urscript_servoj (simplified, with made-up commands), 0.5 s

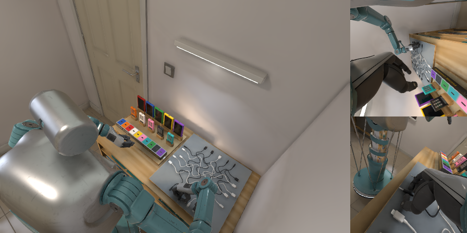R joints -1 60 -7 95 98 -83 -75, 292 -372 809, -25 4 -97, 15 99 0, 8, tips 18 30 106, 18 64 107, 6 44 74. L joints 55 35 -66 143 37 -61 -34, 358 -19 1024, 73 -30 -62, 38 92 0, 16, tips 15 -25 124, 15 -69 125, 6 -44 74. Torso joints 319. Base. Camera -102 -440 1843, 65 26 -71, 45 -89 9
right: servoj([-0.0225, 1.0489, -0.1188, 1.6663, 1.7141, -1.4420, -1.3033])
right: rq_move(233)
right: set_thumb([0.018, 0.030, 0.106])
right: set_index([0.018, 0.064, 0.107])
right: set_middle([0.006, 0.044, 0.074])
left: servoj([0.9579, 0.6117, -1.1449, 2.4987, 0.6542, -1.0611, -0.5915])
left: rq_move(212)
left: set_thumb([0.015, -0.025, 0.124])
left: set_index([0.015, -0.069, 0.125])
left: set_middle([0.006, -0.044, 0.074])
set_torso([0.319])
set_base([0.000, 0.000, 0.0000])

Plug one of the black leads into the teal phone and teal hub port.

right: servoj([-0.0244, 1.0465, -0.1215, 1.6611, 1.7115, -1.4407, -1.3081])
right: rq_move(254)
right: set_thumb([0.018, 0.035, 0.106])
right: set_index([0.019, 0.056, 0.108])
right: set_middle([0.006, 0.044, 0.075])
left: servoj([0.9592, 0.6104, -1.1447, 2.4979, 0.6551, -1.0620, -0.5913])
left: rq_move(211)
left: set_thumb([0.015, -0.025, 0.125])
left: set_index([0.015, -0.068, 0.125])
